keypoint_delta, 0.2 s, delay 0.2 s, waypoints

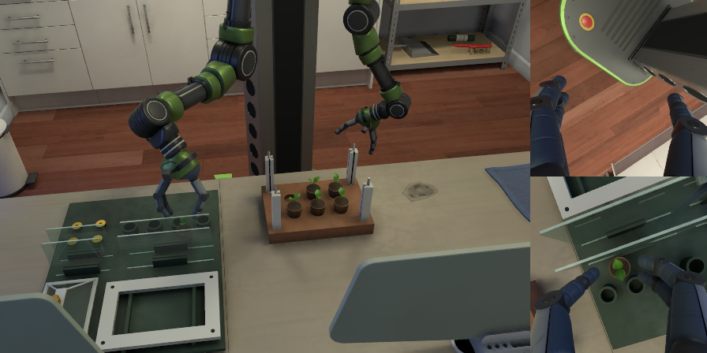R -222 786 842, -5 93 -37, -99 0 14, 50, tips 0 -34 146, 12 33 146, -12 33 146. L 318 1078 1541, -31 94 14, -86 -34 38, 126, tips 0 75 145, 12 -74 147, -12 -74 147. Base. Camera 1640, -2 63 78, 100 3 0

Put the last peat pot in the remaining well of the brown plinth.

R500553500505500498496500500t500500500i500500500m500500500 L500500500501501500502499500 B500500500
